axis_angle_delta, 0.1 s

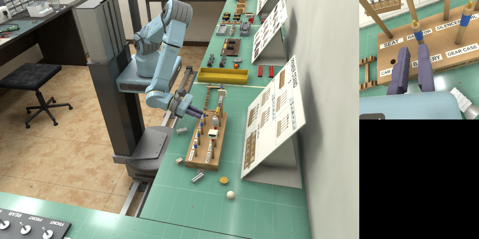R 405 -420 72, 95 -15 -29, -16 -99 0, 14. Base. Camera 584 -1288 743, -23 76 -61, 97 23 -7

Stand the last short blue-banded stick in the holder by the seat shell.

position: -0.1 3.4 1.7; rotation: 0.09 0.77 0.63 9.9
base: 0.0 0.0 0.0
